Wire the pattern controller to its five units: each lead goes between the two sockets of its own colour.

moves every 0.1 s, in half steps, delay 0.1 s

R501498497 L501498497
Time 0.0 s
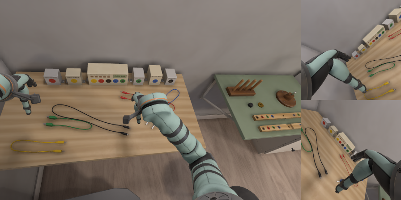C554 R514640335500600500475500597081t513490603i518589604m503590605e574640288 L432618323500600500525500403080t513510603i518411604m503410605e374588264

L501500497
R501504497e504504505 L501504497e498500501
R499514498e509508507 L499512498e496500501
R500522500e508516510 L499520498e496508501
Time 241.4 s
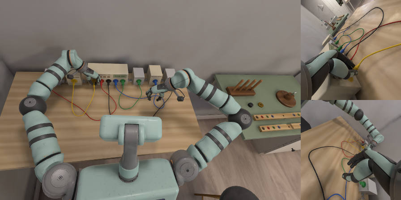C554 R538672373500600500400500507026t513520604i518559605m504559605e622636335 L455700407500600500401500488006t513470604i517452605m503452605e414660337

hold
L498498501500502500500
L497498503500506500500
L499500503502508499500
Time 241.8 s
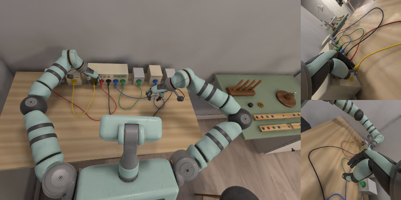C554 R538672373500600500400500507026t513520604i518559605m504559605e622636335 L455701408500600499401500489006t513470604i517452605m503452605e415660337

L499500503502508499500
L499500503500506500500
L499500503501504502500t501478491i500518492
hold
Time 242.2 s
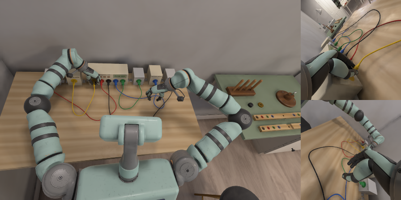C554 R538672373500600500400500507026t513520604i518559605m504559605e622636335 L455701408500600500400500495005t514470605i517451605m504453605e418661339

hold
L498500501500500500500t499483494i500513495m500506497
Lt500494498i500505498m500502499
Lt500501500i500499500m500499500
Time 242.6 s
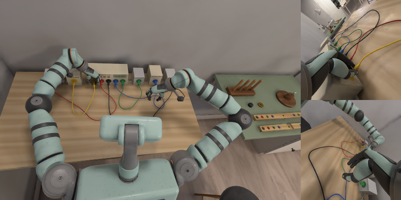C554 R538672373500600500400500507026t513520604i518559605m504559605e622636335 L455701408500600499400500496006t515471605i517451606m503453605e418661339

Lm500498500
Lt499501500i499498500m500498500
Lt499502500i499498500m500497500
Lt499505500i500495500m500494500
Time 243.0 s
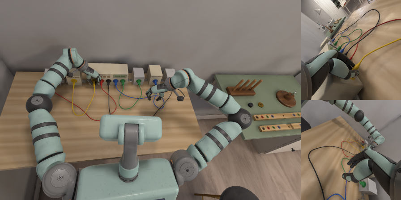C554 R538672373500600500400500507026t513520604i518559605m504559605e622636335 L455701409500600499400500496010t516473605i516449606m503451605e419661339

Lt498505499m500494500
Lt498503499
Li501499500
L501498496500498500500t499500500
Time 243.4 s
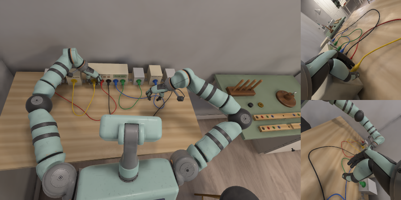C554 R538672373500600500400500507026t513520604i518559605m504559605e622636335 L455701409500600500400500496020t514477604i517445606m503445605e418661339

L499496492500490500500
L500496487500482500500
L500498483500470500500
L501500480502462499500
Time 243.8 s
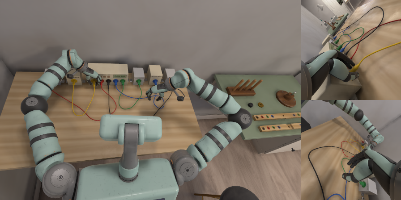C554 R538672373500600500400500507026t513520604i518559605m504559605e622636335 L455701408499600499401499485020t513478604i517445606m503445605e415660337

L500498483502462499500e464494470
L501498485500468500500
L502496489499482498500
L500498494499494498500
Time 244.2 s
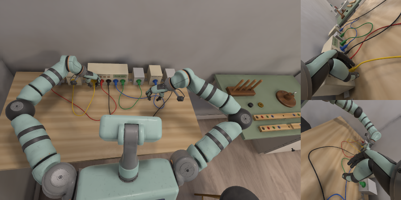C554 R538672373500600500400500507026t513520604i518559605m504559605e622636335 L455701405499600500408500460020t513477604i517445606m503445605e406659330

L499498498
hold
Lt500497500i500504500m500503500
Lt500495500i500507500m500505500
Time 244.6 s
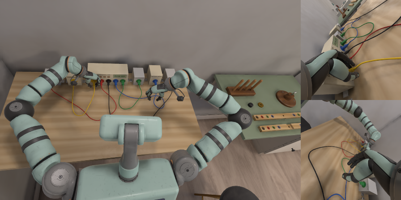C554 R538672373500600500400500507026t513520604i518559605m504559605e622636335 L455701405500600500409500459020t513477604i517445606m503444605e405659329

Lm500505500
Lt499496500i500507499m500505500
Lt499496500i500507499m500500499
Lt500496500m500499499
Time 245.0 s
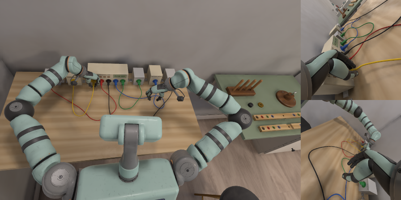C554 R538672373500600500400500507026t513520604i518559605m504559605e622636335 L455701405500600500409500459009t513472604i517453605m503448606e405659330

Lt500499500i500502500m500502499
Lt501493498i500504498m500506499
Lt502486495i499509496m500508498
Lt502481492i499511494m501509497
Lt502481492i499512495m501509497
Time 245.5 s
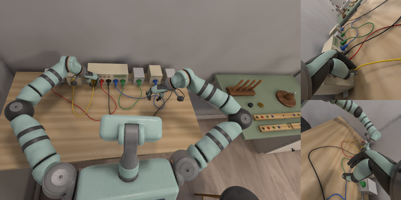C554 R538672373500600500400500507026t513520604i518559605m504559605e622636335 L455701404500600500409500459005t513470604i517456605m503449606e405659330

hold
L498498501
L497498503t502482492m500509496
L498498507t502481492m500510496
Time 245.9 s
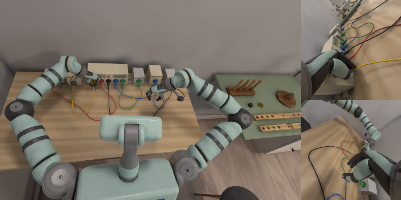C554 R538672373500600500400500507026t513520604i518559605m504559605e622636335 L455701405500600500409500459003t513469604i518457605m504449606e405659330

L496498512
L495498517
L494498519
L493498522
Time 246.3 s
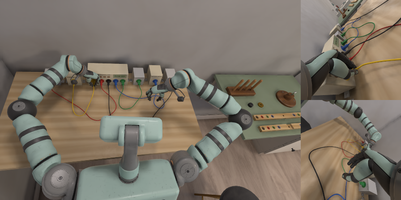C554 R538672373500600500400500507026t513520604i518559605m504559605e622636335 L455701406500600499409500460004t515470604i518457605m504450606e407659331

L492500520
L492502518
hold
L491502516
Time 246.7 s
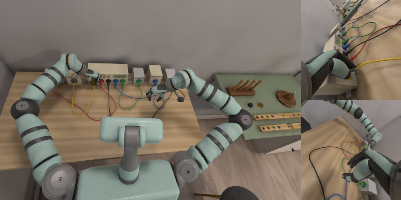C554 R538672372500600500400499507026t513520604i518559605m504559605e622636335 L455701407500600499408500460004t517470604i518457605m504450606e409660333

hold
hold
L492502503t498480492
L495502491t497487495i499506497m500505497
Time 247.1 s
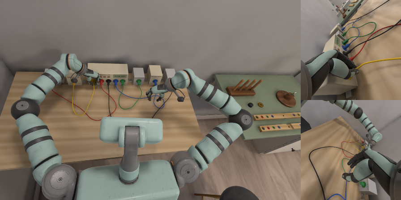C554 R538672373500600500400500507026t513520604i518559605m504559605e622636335 L455701407500600499408500460004t517470604i518457605m504450606e409660333

L498500488t497500499i500494500m500497499
L500492487t498509500i501486500m500492499
L500474487t498511500i500485500m500492499
L502452493m499494500
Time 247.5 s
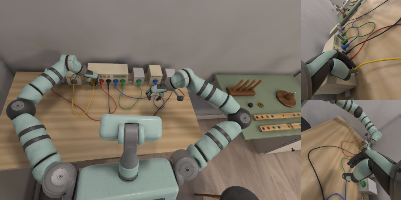C554 R537672374500600500400500507026t513520604i518559605m504559605e622636335 L455700406500600500409500459014t514474604i519448605m504445605e406659331

L508436497t499505500i499496500m500498500
L513432502t500501500
L514444503
L511458502
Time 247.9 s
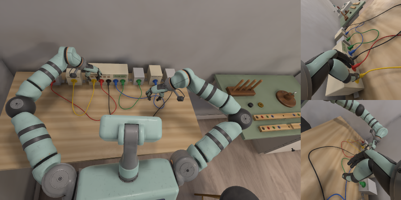C554 R538672373500600500400500507026t513520604i518559605m504559605e622636335 L456687406500600500409500459026t513480604i518441605m504441605e408653331

L507474502
L502488499
L501494497
hold
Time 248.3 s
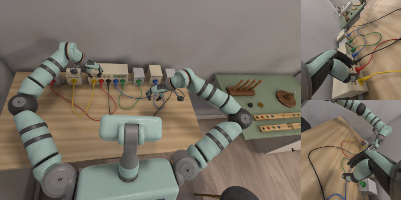C554 R538672373500600500400500507026t513520604i518559605m504559605e622636335 L458683407500600500409500459026t513480604i518441605m504441605e411651332

hold
L503494484t500504500i500496500m500496500
L505488466t500509500i500491500m500491500
L509478443i500491500
